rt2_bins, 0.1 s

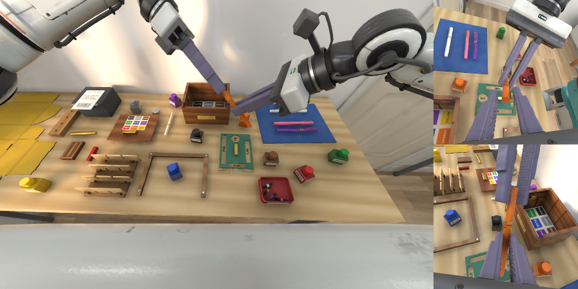R 441 -58 182, 30 64 -70, 91 -42 0, 12. L 466 -5 232, -30 -64 -71, -91 -3 41, 29. Base. Head 0 56. Camera 141 0 451, 56 0 -83, 0 -100 0

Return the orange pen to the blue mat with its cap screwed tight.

0 128 128 128 128 128 128 255 128 128 128 142 154 159 198 128 128 128 128 128
